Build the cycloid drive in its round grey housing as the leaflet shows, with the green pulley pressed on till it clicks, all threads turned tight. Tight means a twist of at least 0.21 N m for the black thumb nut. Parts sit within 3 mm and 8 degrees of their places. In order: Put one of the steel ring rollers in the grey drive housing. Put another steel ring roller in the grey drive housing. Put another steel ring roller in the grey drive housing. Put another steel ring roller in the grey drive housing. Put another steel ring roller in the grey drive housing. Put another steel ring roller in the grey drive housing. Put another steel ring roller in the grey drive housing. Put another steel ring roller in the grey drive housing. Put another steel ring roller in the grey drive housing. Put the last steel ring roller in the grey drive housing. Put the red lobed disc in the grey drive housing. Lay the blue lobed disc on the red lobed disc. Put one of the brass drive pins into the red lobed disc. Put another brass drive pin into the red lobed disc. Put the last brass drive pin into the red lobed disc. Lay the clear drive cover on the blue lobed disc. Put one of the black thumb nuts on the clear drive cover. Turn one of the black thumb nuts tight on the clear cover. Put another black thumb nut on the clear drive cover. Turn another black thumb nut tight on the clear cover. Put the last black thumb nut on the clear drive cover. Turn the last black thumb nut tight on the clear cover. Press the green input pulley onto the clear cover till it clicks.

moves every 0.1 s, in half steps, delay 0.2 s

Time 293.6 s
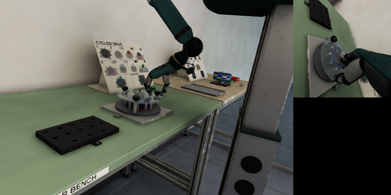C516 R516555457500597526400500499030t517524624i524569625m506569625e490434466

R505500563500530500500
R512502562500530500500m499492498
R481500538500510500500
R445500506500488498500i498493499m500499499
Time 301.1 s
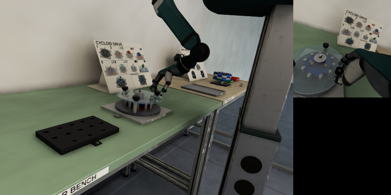C516 R517555464468593481448500585036t515521624i524573625m506573625e500442484

R499476564505514495500i500502500
R498486587507518493500
R500496599507518491500
R500502601506514489500
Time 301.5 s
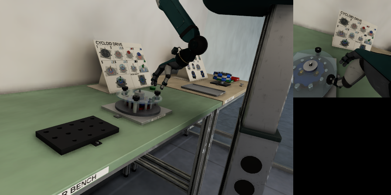C516 R516549473469594485455499589053t515513624i524581625m506581625e503434491

R500504603506512489500
R502504603506510489500
R502506605506506489500
R502510605506504489500
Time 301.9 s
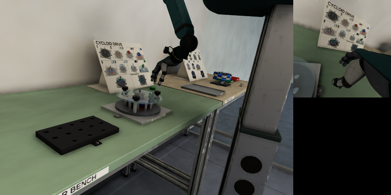C516 R516549495476597493464498593053t515513624i524581625m506581625e515423504

R502512603504502488500
R500514603504502488500
R500516603504500488500
R502520601504498488500
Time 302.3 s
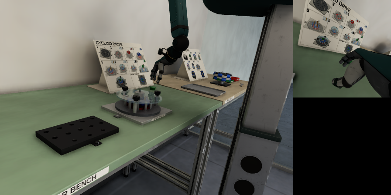C516 R516552518484599496467498594053t515513624i524581625m506581625e525416511

R502524599504496488500
R500528599504496488500
R500530599503496490500
R501528595503496490500
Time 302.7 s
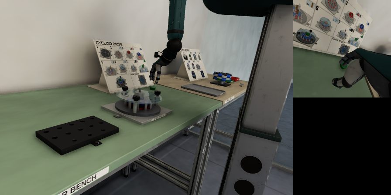C516 R515557540492600498465499594053t515513624i524581625m506581625e532416515

R502528587501496490500
R502528557501496494500
R503526525
R501516506
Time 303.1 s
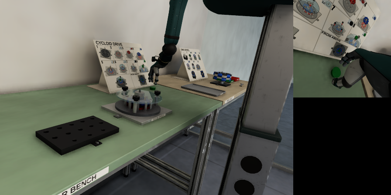C516 R515563557499600499462501593053t515513624i524581625m506581625e537424518

R500506500502500500500
hold
hold
R500500500
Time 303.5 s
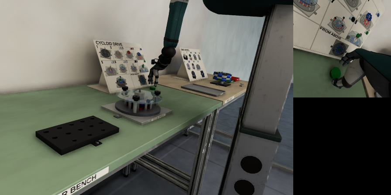C516 R515567561500600500461500592053t515513624i524581625m506581625e538428518

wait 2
R500512500t500501501i500499500m500499501
R502524500
R502528500t500501500m500499500
R500524500
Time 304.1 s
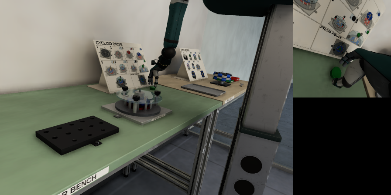C516 R515569561500600500461500592052t515513624i524580625m506580625e538429518

R500516500
hold
hold
Rt500505500i500495500m500495500
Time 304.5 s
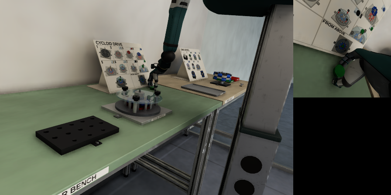C516 R516573561500600500461500592051t515514624i524580625m506580625e538434517

hold
Ri500495500m500495500
Rt500504500i500494500m500495500
Ri500495500m500495500
Rt500503500i500494500m500495500
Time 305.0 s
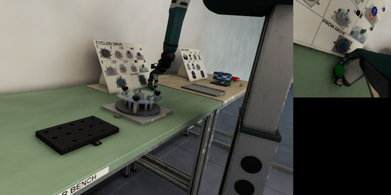C516 R516573561500600500461500592042t516518624i524575626m506575625e538434517

Rt499504500i500494500m500495500
Rt499500500i500494500m500495500
Ri500498500m500499500
Rt501509499i499496499m500498499
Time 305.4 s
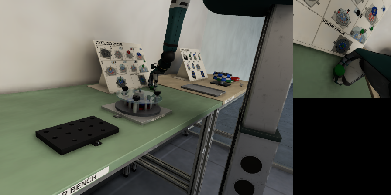C516 R516573561500600500461500592033t515521624i524569626m506569625e538434517

Rt502518497i499494498m500495498
Rt502522495i499491497m500492497
R500496500t502519495
R500484500t502519495i498488497m500490496
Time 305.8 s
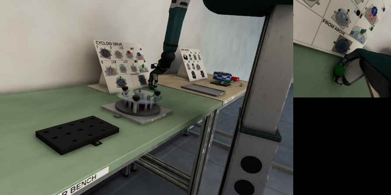C516 R516573561500600500461500592030t515522624i524567626m506568625e538434517

R499470494
R494458471500496500500
R488452444500492500500
R485460419500490500500
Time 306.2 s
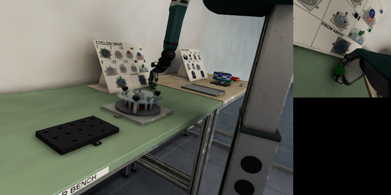C516 R516570560500600500461500592029t515523624i524567626m507567625e538431518

R483474405500486500500
R479482400498484500500
R478484398498484500500
R478482398498482500500
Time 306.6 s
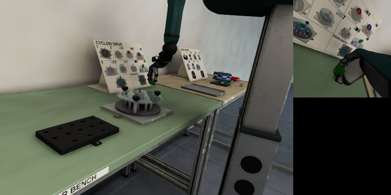C516 R513562547500600501456499590029t515523624i524567626m507567625e532421515

R480482398500482500500
R478482398500480500500
R478482398498478500500
R478482398498478500500
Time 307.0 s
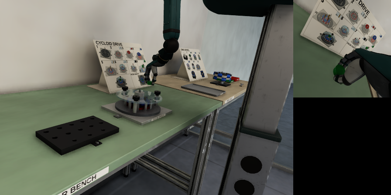C516 R509557523500600501443500582029t515523624i524567626m507567625e523417510

R478482398500476500500
R478482398500474500500
R478482396498472500500
R478482396498470500500
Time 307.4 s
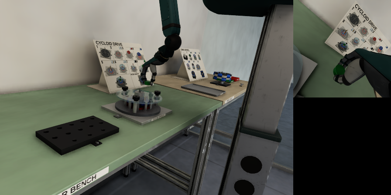C516 R505553501500600501430500571029t515523624i524567626m507567625e511415500

R478480396500468500500
R478480398500466500500
R480482398500466500500
R481484403498466502500
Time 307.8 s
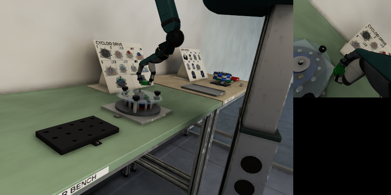C516 R501549479500600500416500554029t515523624i524567626m507567625e499414485

R482486413498470500500
R488500440498478500500
R492512467500488502500
R496512487
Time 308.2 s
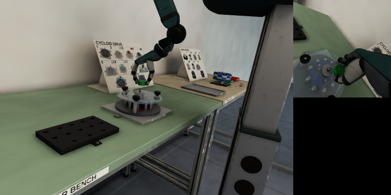C516 R498545462500600501406500534029t515523624i524567626m507567625e490412466

hold
hold
R500500498
hold
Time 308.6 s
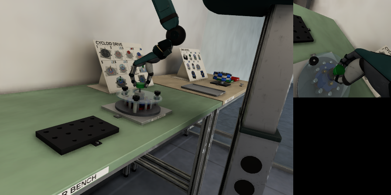C516 R497547456500600500403499526029t515523624i524567626m507567625e489415462

hold
R500502500498504502500
R502504500497506504500
R502506500497506504500
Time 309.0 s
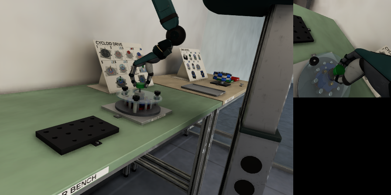C516 R497547455499600500404499526029t515523624i524567626m507567625e489415462

R502510500497506504500
R500512500
R500512500500500502500
hold
